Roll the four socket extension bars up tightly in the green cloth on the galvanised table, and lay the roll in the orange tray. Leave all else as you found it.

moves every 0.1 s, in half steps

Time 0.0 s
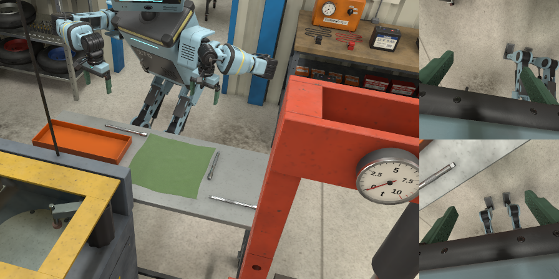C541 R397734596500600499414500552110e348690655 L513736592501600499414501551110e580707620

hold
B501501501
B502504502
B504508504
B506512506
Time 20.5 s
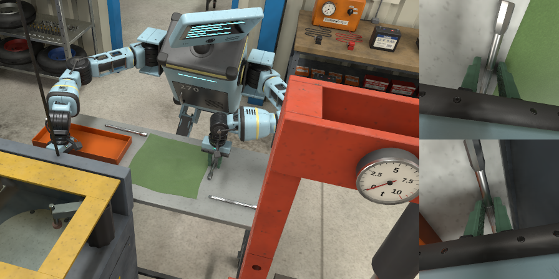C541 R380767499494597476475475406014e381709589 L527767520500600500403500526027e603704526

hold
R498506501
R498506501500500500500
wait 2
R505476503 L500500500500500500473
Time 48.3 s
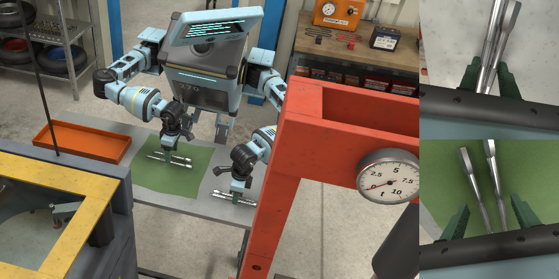C541 R483762524500600500472500404068e415704561 L546766477500600500525500597030e605707527

R500520500
R500526500e500504500
R500524500e500504500
R500516500
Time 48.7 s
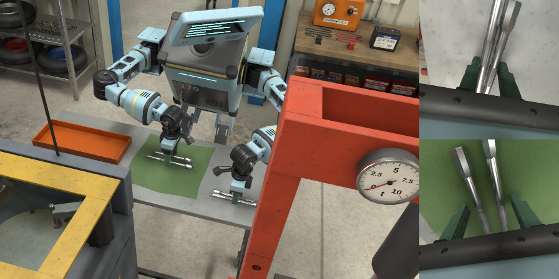C541 R483767524500600500472500404068e415706561 L546766477500600500525500597030e605707527

hold
hold
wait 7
R498500501500500500460
R498500501500500500460
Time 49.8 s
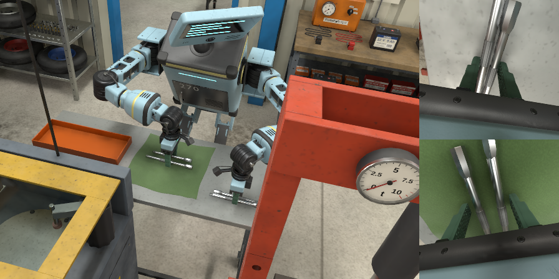C541 R483768524500600500472500404057e415706561 L546766477500600500525500597030e605707527

R498500501500500500460
R500500500500500500460
R499500498500500500465
hold
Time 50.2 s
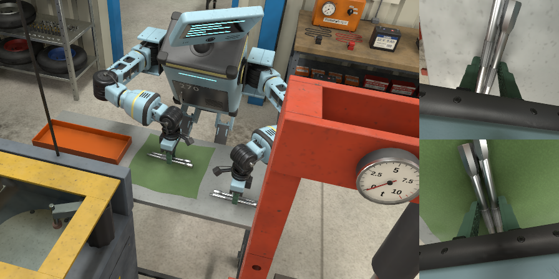C541 R483768524500600500472500404030e415706561 L546766477500600500525500597030e605707527

R500500500
hold
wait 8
R500500500500500500510 L493472504
R500498500500500500508 L484444507
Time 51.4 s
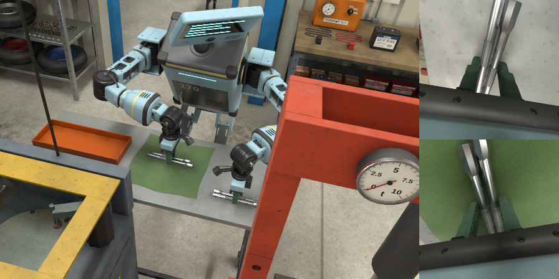C541 R483768524500600500472500404040e415706561 L545765478500600501525499597030e605706527

R500482500 L466420513e486462496
R497468503 L451416524e474456492
R488466516 L430440536
R477474533 L412472546
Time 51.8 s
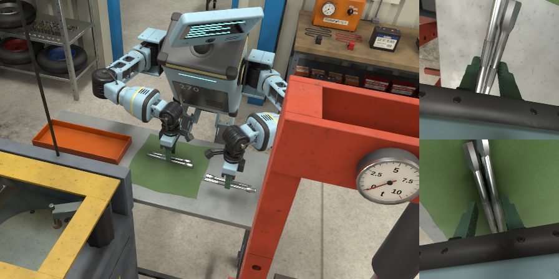C541 R482762526500600500472500404038e413704562 L535750483500600500525500597030e600699525

R462484550 L402490549500502500500
R451490564e440488536 L400496549e435492488
R449492569 L400498549e431490487
R450492571 L403498551e429494489
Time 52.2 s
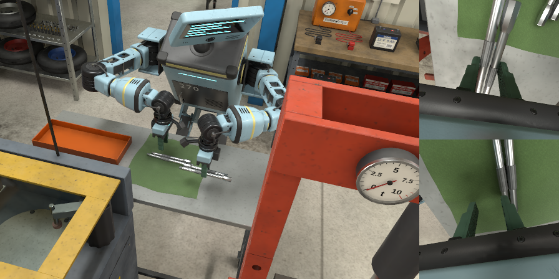C541 R472759538500600500472500404038e401701569 L514748494500600500526500597030e585697522

R448494574 L401502551501502502500e426498493
R448492572 L402502549e423500496
R448492567 L404510548e418500499
R453494564 L410522548500502500500
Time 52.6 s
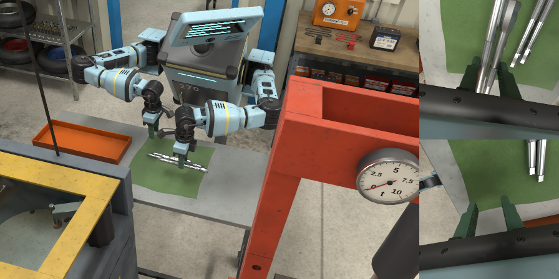C541 R461758554500600500472500404038e388701581 L492751505500600500526500596030e568698521

R465492549 L430520536
R477498533 L453518524
R488500516 L477508512
hold
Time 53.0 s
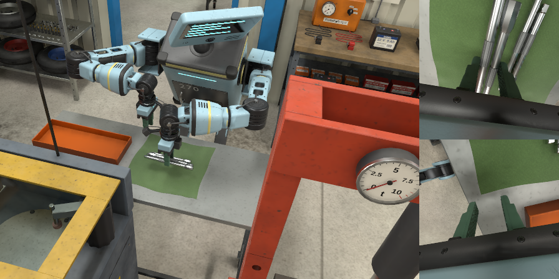C541 R455757561500600500472500404038e382701588 L481754511500600500527500596030e558700522

hold
L502498499
hold
hold
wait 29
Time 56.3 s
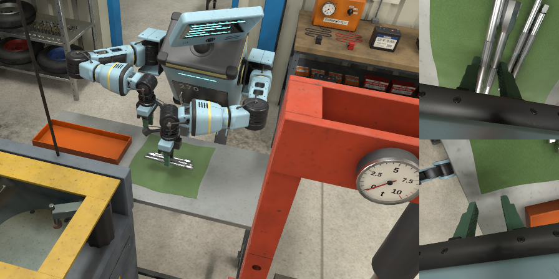C541 R455757561500600500472500404038e382701588 L481754510500600500527500596030e558700521

L503500522
L506502544
L508504556
L510506556e510496499
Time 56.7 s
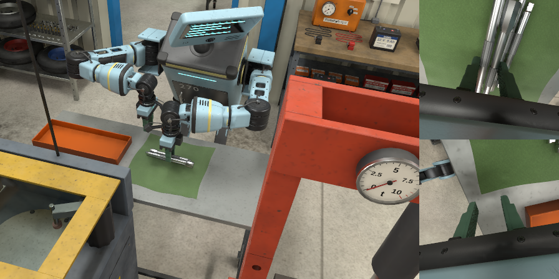C541 R455757561500600500472500404038e382701588 L482755518500600500527500596030e560700521

L508510544e508496499
L505514528
L502518514
L501518504
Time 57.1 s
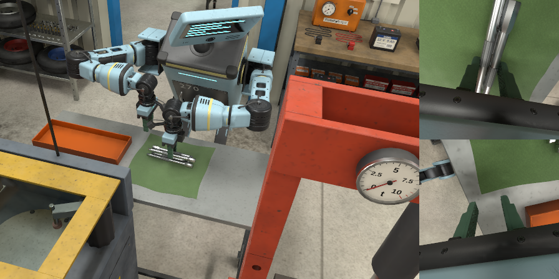C541 R455757561500600500472500404038e382701588 L483759525500600500527500596030e561701521

L501518502
L501516502
L500508500
hold
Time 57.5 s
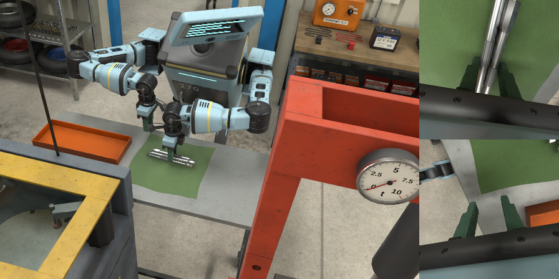C541 R455757561500600500472500404038e382701588 L484762525500600500527500596030e561703521

hold
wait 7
R500498500500500500495 L500498500500500500510
L500498500500500500507
R500500500
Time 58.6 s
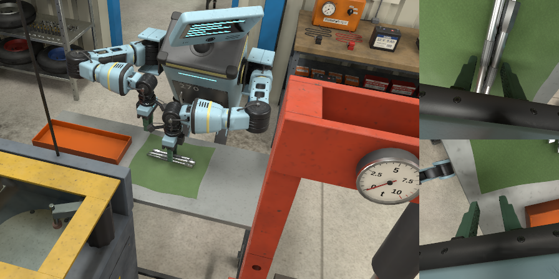C541 R455757561500600500472500404033e382701588 L483762525500600500527500596040e560703521

hold
L500494500
L500478500
L503464501
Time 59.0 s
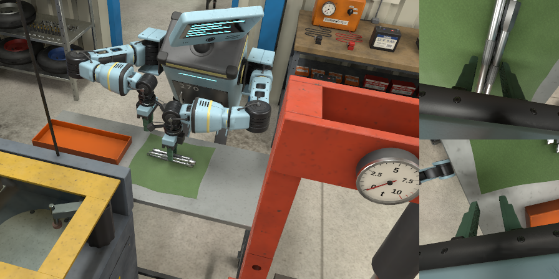C541 R455757561500600500472500404033e382701588 L483760525500600500527500596037e561702521

L509462508
R506500498 L525472519
R517504494 L551486534e547484497
R533506491 L572496546
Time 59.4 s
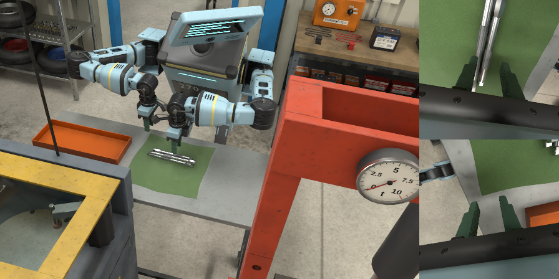C541 R457757561500600500472500404033e384701586 L489754529500600499527500596037e566698521

R542508488 L580500552
R542508486500498500500 L580504552
R534508489e528494470 L580514552502500499500
R523504494e517492482 L572520546
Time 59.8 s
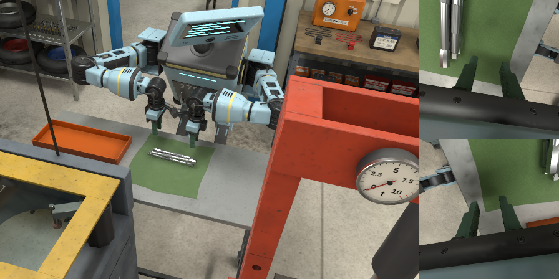C541 R465759559500600500473500404033e391701578 L505755539500600499527501596037e582698521

Re510500491 L556518536
L537514524e529508505
L516506512
hold
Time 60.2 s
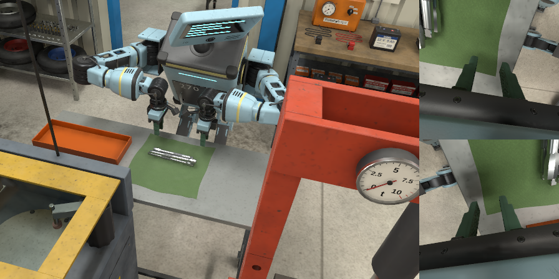C541 R467759558500600500473500404033e392700577 L516758546500600499527501596037e590699522

hold
hold
hold
R499524498498500501500 L503522501500500500496
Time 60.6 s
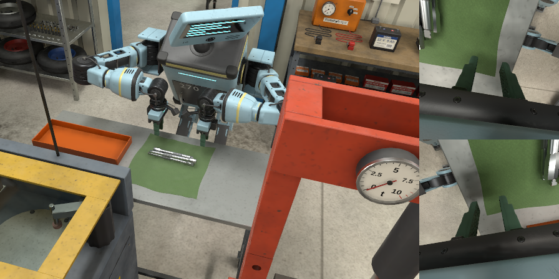C541 R467759558500600500473500404033e392700577 L516758546500600500527500596037e589700522

R499546498 L503546501498500501500
R499546498498500501500 L500548500
R497536499 L500538500
R499522503 L501520502
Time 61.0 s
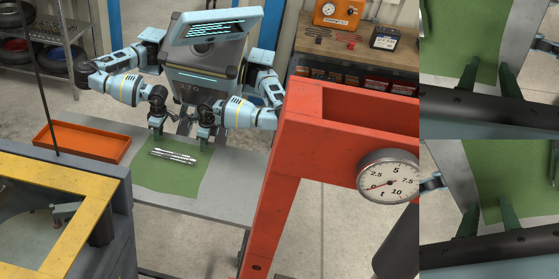C541 R466768558500600499473499404033e392706577 L516766546500600499527501596034e589705522

R501508502
hold
hold
hold
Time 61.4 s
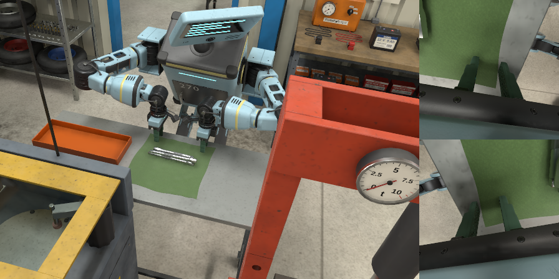C541 R466768558499600498472498404033e392706577 L516768546500600499527501596033e589706522

hold
hold
R500508500502500499467 L499506498500500500490
R499510498 L499508496500500500490
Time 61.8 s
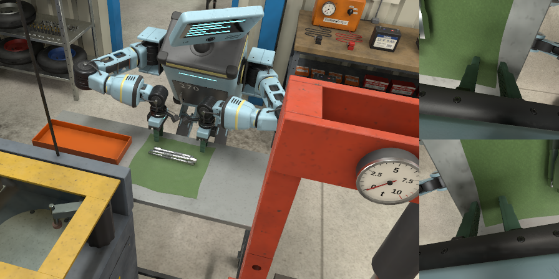C541 R466768558499600498472497404025e392706577 L516768546500600499527501596024e589706522

L499508496500500500490
R499510503 L501508497500500500490
L502508499500500500490
L502508499500500500493
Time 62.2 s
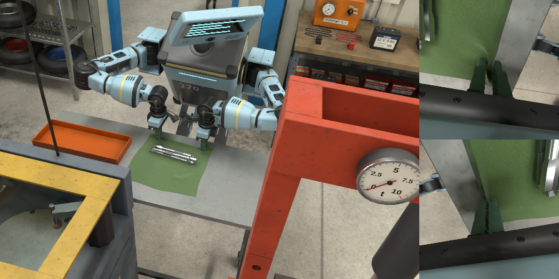C541 R466768557500600498472498404002e392706577 L516768546499600499527501596007e589706522

R499506503 L502504499500500500494
R499502503 L502500499
L503500501501500497495
hold
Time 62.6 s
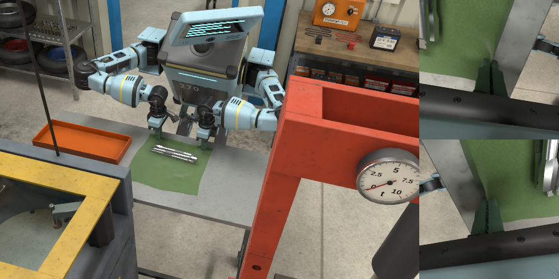C541 R466768557500600498472498404002e392706577 L516768546500600499527501596002e589706522

L500500500500500500500
hold
hold
hold
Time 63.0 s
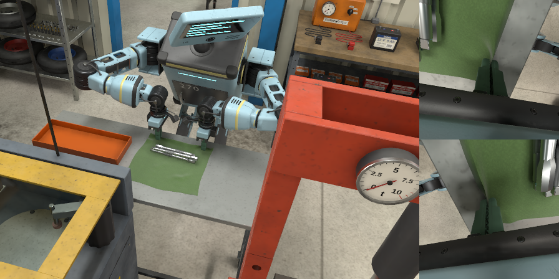C541 R466768557500600498472498404002e392706577 L516768546500600499527501596002e589706522

hold
hold
hold
hold
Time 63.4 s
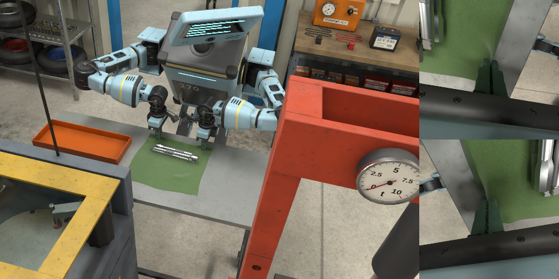C541 R466768557500600498472498404002e392706577 L516768546500600499527501596002e589706522

hold
hold
hold
hold
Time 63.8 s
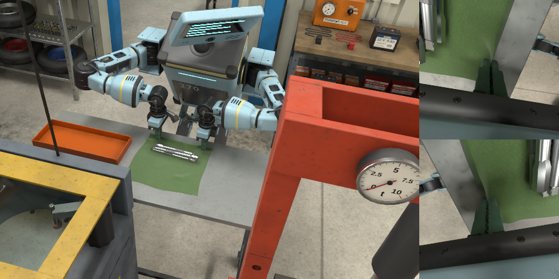C541 R466768557500600498472498404002e392706577 L516768546500600499527501596002e589706522

hold
hold
hold
hold
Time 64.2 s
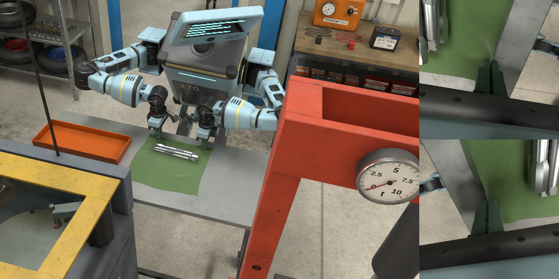C541 R466768557500600498472498404002e392706577 L516768546500600499527501596002e589706522

hold
hold
hold
hold
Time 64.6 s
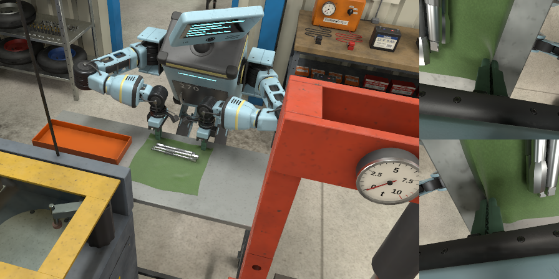C541 R466768557500600498472498404002e392706577 L516768546500600499527501596002e589706522

hold
hold
hold
hold
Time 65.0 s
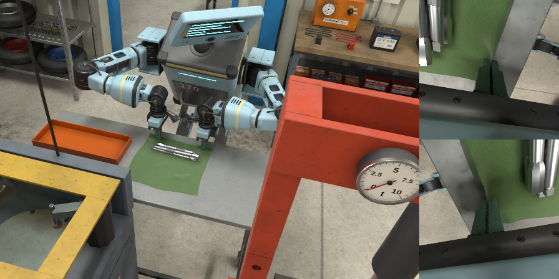C541 R466768557500600498472498404002e392706577 L516768546500600499527501596002e589706522

R498498501 L499496498
R498482492 L496478489
R496464480 L493458477
R493454471 L492446469e505464503
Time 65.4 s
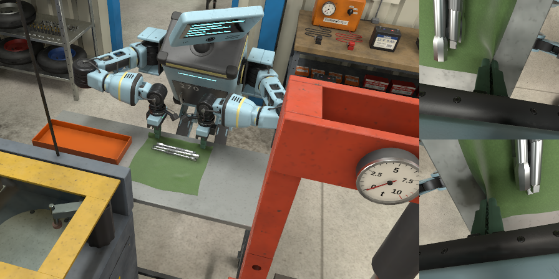C541 R466763555500600499472499404002e392704577 L515761542500600499527501596002e589703522

R491452467502498499500 L490446463
R491456465 L490452461
R491466465 L490462461
R488470464 L488466458
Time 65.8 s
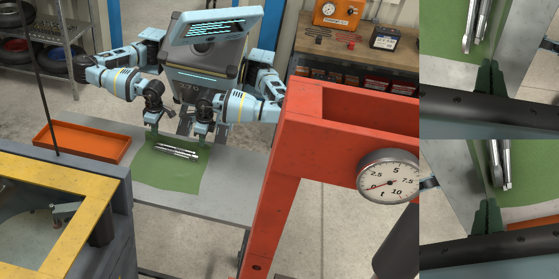C541 R463754547500600500473500404002e392699577 L513752534500600499527501596002e589697523

R491474465 L488470458
R491478467 L489476459500500500500
R489482468 L490480461
R490484470 L491484465
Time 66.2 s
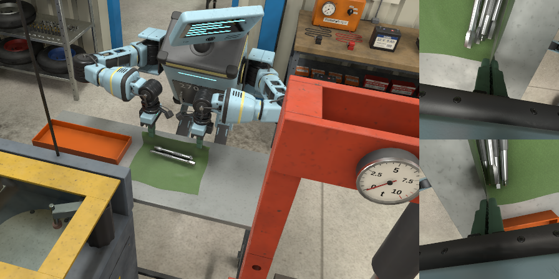C541 R461750540500600500473500404002e393698577 L510746525500600500527500596002e588695522

R493488473 L493488471500500500500
R495492485 L496492482
hold
R500500500
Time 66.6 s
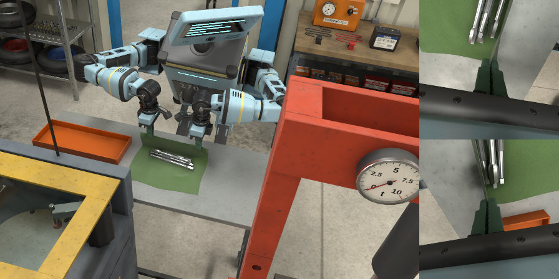C541 R461748537500600499473500404002e393697576 L509745522500600500527500596002e587695522

L500500500
hold
hold
hold
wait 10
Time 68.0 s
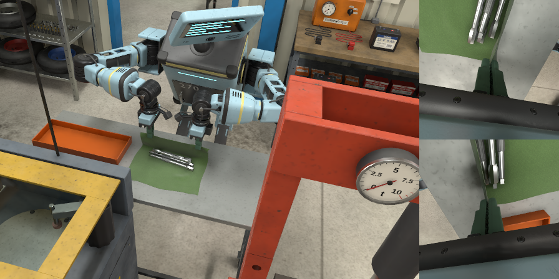C541 R461748537500600499473500404002e393697576 L509745522500600500527500596002e587695522

hold
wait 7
R506504523e497494503 L507504527e507492502
R513510546e496498506 L514508554
R517518558e494504506 L518518568
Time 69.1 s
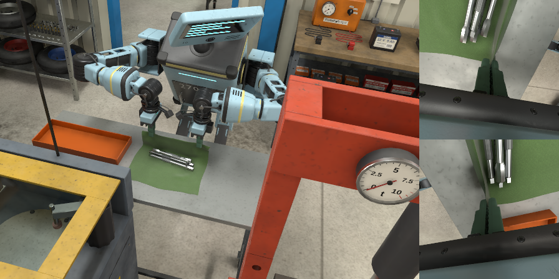C541 R462750542500600499473499404002e393697577 L511746528500600499527501596002e588694523

R517528560502500499500e495512504 L520530569
R514540554e495516504 L518544561
R513548546 L515554552502500499500
R511548534 L510556539
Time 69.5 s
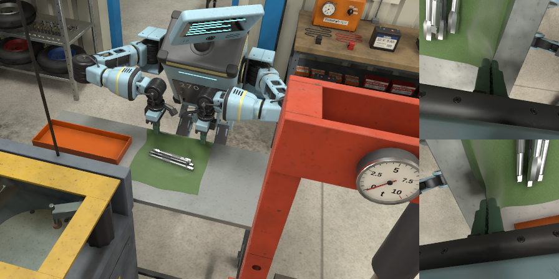C541 R465757553500600500473500404002e392700578 L515755541500600499527501596002e590697523

R506548525 L507554527
R505540515 L506546517
R504534511 L504542513
R502520506 L502524508
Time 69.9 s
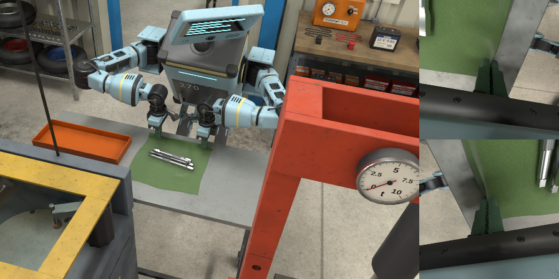C541 R466767558500600500473500404002e392705577 L516766545500600500527500596002e589704522

hold
hold
hold
R500500500500500500532 L499500498500500500532
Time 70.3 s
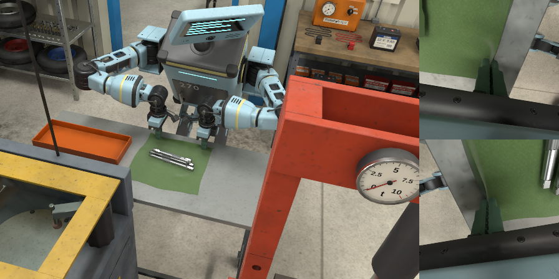C541 R466768558500600500473500404004e392706577 L516767546500600500527500596003e589704522

hold
hold
hold
hold
hold
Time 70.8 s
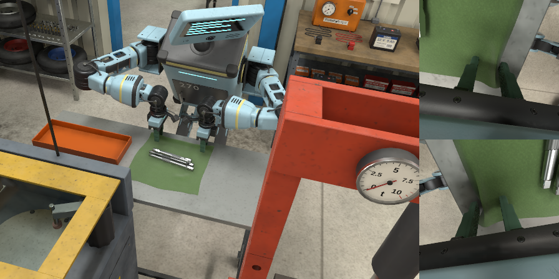C541 R466768558500600500473500404034e392706577 L516767546500600500527500596034e589704522

R500492500 L500488500
R500480500 L500468500
R498470501 L497452497
R498466501 L492446494
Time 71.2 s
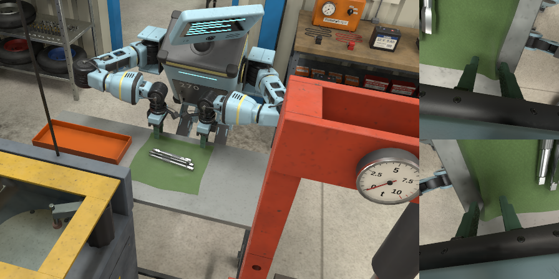C541 R466763558500600500473500404034e391704577 L516759545500600500527500596034e590701522

R491466499 L479446482
R482468497 L459448463
R470474497 L443456449
R454480496 L433466444e446478495
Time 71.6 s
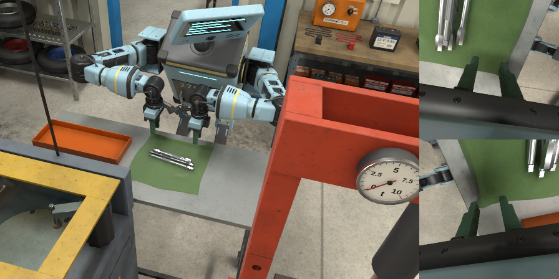C541 R461756557500600500473500404034e389701581 L506749537500600500527500596034e583696522

R448486496 L429476443e440482496
R451488497 L425486444
R459490497 L435494454
R470492497 L448500464
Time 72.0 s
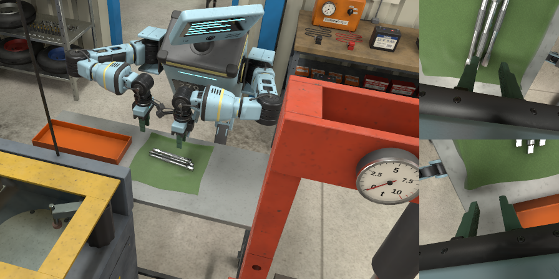C541 R451754557500600500473500404034e382700589 L491745526500600501527499596034e569694521

R483496499 L469500476
R494498500 L486500490
hold
hold
hold
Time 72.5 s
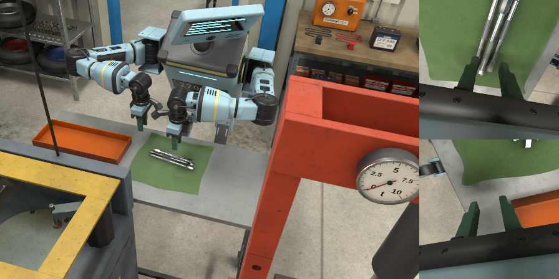C541 R450753557500600500473500404034e380700591 L488745524500600500527500596034e565694521

Re499510498 L490520503498506501496
L481540506500512500500
L478548509500514500500
R499498498 L477546507498514501500
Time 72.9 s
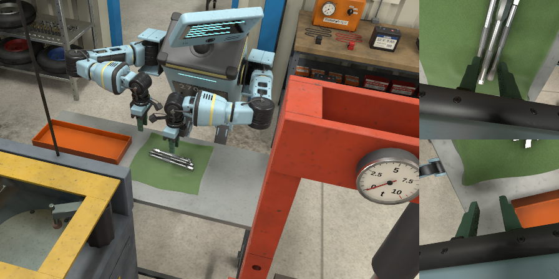C541 R450753557500600500473500404034e380701591 L485752525500600500534500594030e562699521

L485544507500510500500
L492536502
L498532501500502500500
L500526500
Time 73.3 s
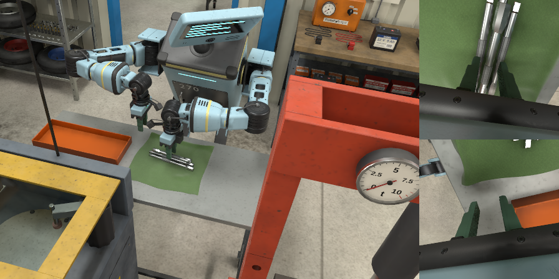C541 R450753557500600500473500404034e380701591 L482761526500600500539500592030e560704521

L500516500
hold
hold
hold
L502500499500500500470
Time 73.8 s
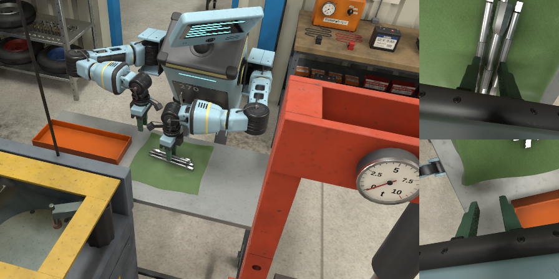C541 R450753557500600500473500404034e380701591 L482763526500600500539500592030e560705521

hold
L502500499
hold
hold
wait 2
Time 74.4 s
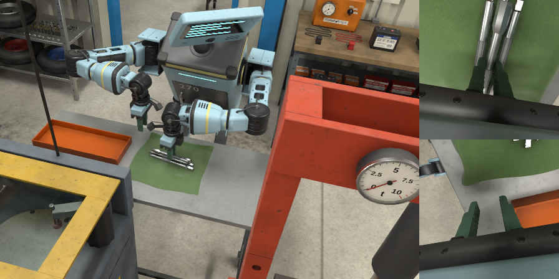C541 R450753557500600500473500404034e380701591 L483763526500600500539500592014e560705521

L499482496
L496468489
L489472468e492478502
L485488452
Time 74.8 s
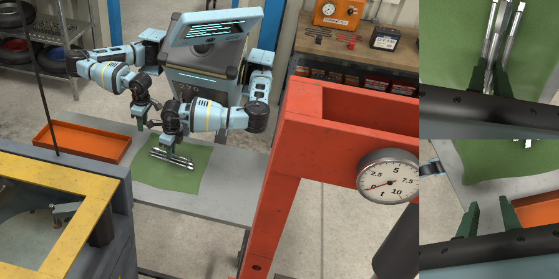C541 R450753557500600500473500404034e380701591 L482759523500600500539500592014e559702521

L485502452
L486516463
L493524479
L498528492
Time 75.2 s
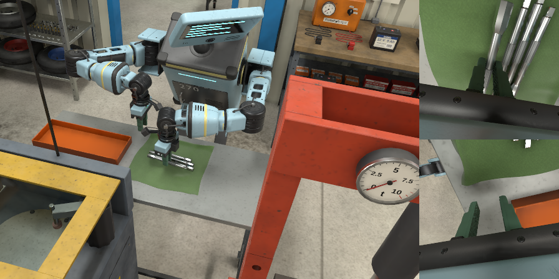C541 R450754556500600500473500404034e380701591 L479761515500600501539499592014e556704522

L499530498
L500528500
L501516502
hold
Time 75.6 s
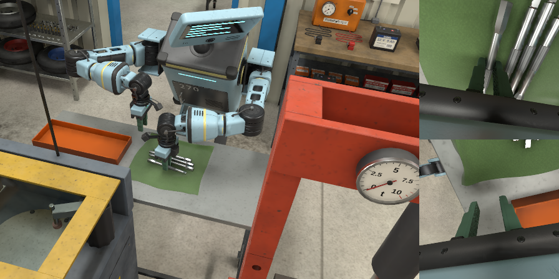C541 R450753557500600500473500404034e380701591 L479767514500600500539500592014e556707521

hold
hold
L500502500499500498511
hold
hold
